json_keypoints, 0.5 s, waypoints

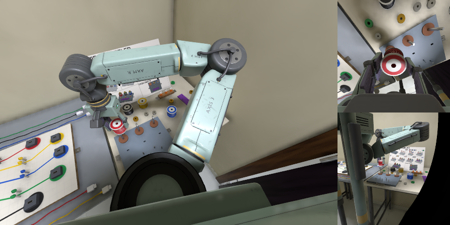R 503 157 922, 0 -1 -100, -15 -99 1, 56. Base. Head -10 54. Camera 228 -12 1338, 58 -10 -81, -17 -99 0
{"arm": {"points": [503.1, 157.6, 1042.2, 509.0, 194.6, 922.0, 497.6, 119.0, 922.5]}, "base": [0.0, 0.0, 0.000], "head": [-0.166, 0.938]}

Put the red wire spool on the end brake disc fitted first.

{"arm": {"points": [496.9, 170.6, 1032.8, 502.1, 205.1, 912.9, 491.9, 137.0, 912.6]}, "base": [0.1, 0.0, 0.000]}
